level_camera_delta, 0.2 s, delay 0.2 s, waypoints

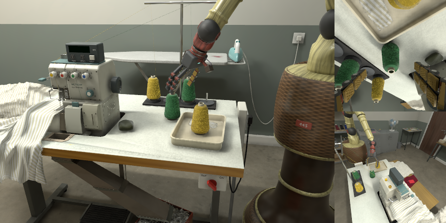R 53 323 1080, -36 87 35, -70 0 -71, 116. Base. Camera 1246, 0 38 93, 100 1 0

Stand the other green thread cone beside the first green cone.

R481546518500500500460 B500500500
